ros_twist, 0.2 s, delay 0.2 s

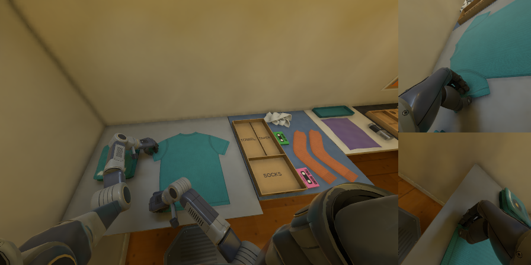R 268 147 15, 0 -2 -100, 1 100 -2, 9, tips 15 32 124, 21 56 126, 4 58 126, -12 57 122, -28 60 109. L 600 215 16, 3 -4 -100, -51 86 -5, 12, tips 15 -31 125, 21 -58 125, 4 -58 125, -12 -58 122, -28 -60 109. Base. Camera 109 -10 741, 65 -9 -76, -14 -99 0

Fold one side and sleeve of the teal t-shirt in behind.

right_twist: {linear: {x: 0.000, y: -0.006, z: 0.000}, angular: {x: 0.00, y: 0.00, z: 0.00}}
right_gripper: {position: 0.000}
right_thumb: {thumb_x: 0.000, thumb_y: 0.011, thumb_z: 0.000}
right_index: {index_x: 0.000, index_y: -0.005, index_z: -0.004}
right_middle: {middle_x: 0.000, middle_y: -0.018, middle_z: -0.004}
right_ring: {ring_x: 0.000, ring_y: -0.020, ring_z: 0.001}
right_little: {little_x: -0.001, little_y: -0.016, little_z: 0.000}
left_twist: {linear: {x: 0.003, y: -0.006, z: -0.001}, angular: {x: 0.00, y: 0.00, z: 0.00}}
left_gripper: {position: 0.000}
left_thumb: {thumb_x: -0.001, thumb_y: -0.007, thumb_z: 0.005}
left_index: {index_x: 0.000, index_y: 0.018, index_z: 0.001}
left_middle: {middle_x: 0.000, middle_y: 0.014, middle_z: 0.001}
left_ring: {ring_x: 0.000, ring_y: 0.021, ring_z: 0.000}
left_little: {little_x: -0.001, little_y: 0.016, little_z: 0.000}
cmd_vel: {linear: {x: 0.000, y: 0.000}, angular: {z: 0.00}}
